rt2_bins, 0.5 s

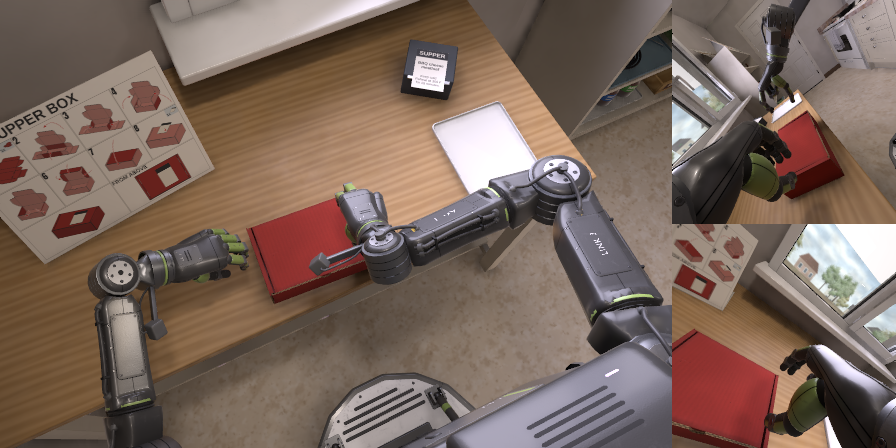R 485 -29 953, 18 -4 -98, 97 -17 18, 67, tips 15 6 124, 23 87 125, 6 89 126, -10 40 66, -21 39 60. L 497 207 943, 1 -35 -94, -3 94 -35, 20, tips 16 -30 124, 21 -65 125, 4 -66 125, -12 -66 121, -28 -68 109. Base. Camera 148 166 1885, 34 -17 -92, -42 -91 1

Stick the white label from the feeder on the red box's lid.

0 182 51 139 114 76 102 158 128 134 128 128 120 128 128 118 128 128 128 128 128 128 128 144 118 145 154 129 128 198 128 130 128 127 128 128 128 129 128 128 128 128 128 128 128 128 128 128
